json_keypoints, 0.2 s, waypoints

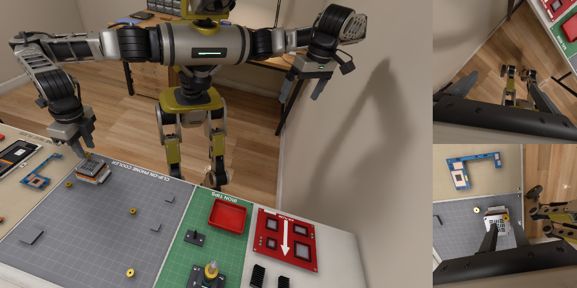R 245 -401 91, 0 0 -100, -88 47 0, 32. L 318 231 261, 0 0 -100, -1 -100 0, 110. Base. Camera 741 -228 571, -64 31 -70, 32 94 13
{"right": {"points": [244.6, -401.6, 210.5, 267.7, -413.5, 90.6, 222.2, -389.4, 90.5]}, "left": {"points": [318.1, 231.1, 380.8, 317.7, 166.0, 260.9, 318.7, 296.0, 260.7]}, "base": [0.0, 0.0, 0.000]}

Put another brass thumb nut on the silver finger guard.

{"right": {"points": [278.6, -382.5, 223.0, 304.7, -384.7, 103.1, 253.3, -379.8, 102.9]}, "left": {"points": [318.5, 231.2, 380.4, 318.0, 166.0, 260.5, 319.0, 296.0, 260.3]}, "base": [-0.1, 0.0, 0.000]}
